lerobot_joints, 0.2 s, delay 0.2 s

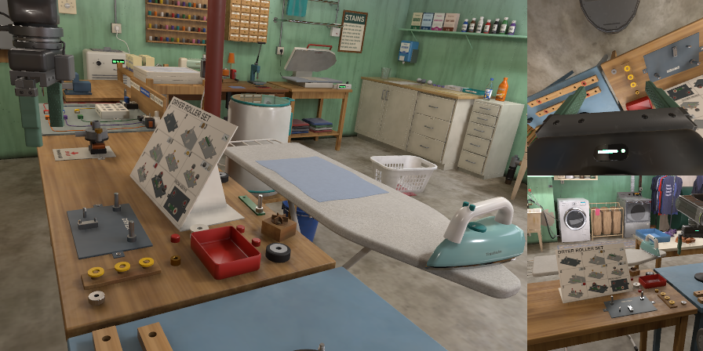R joints -12 8 74 0 98 12, 435 12 325, 0 0 -100, 0 100 0, 110. Torso joints 382. Base. Camera 636 -669 501, 21 92 -34, 98 -19 9
{"j1.pos": -11.7, "j2.pos": 7.7, "j3.pos": 74.0, "j4.pos": 0.0, "j5.pos": 98.1, "j6.pos": 11.7, "grip.pos": 100, "t1.pos": 382.0, "forward.pos": 0.0, "left.pos": 0.0, "turn_left.pos": 0.0}

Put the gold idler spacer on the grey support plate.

{"j1.pos": -11.7, "j2.pos": 7.8, "j3.pos": 74.0, "j4.pos": 0.0, "j5.pos": 98.2, "j6.pos": 11.7, "grip.pos": 100, "t1.pos": 382.0, "forward.pos": 66.3, "left.pos": 11.2, "turn_left.pos": 11.0}
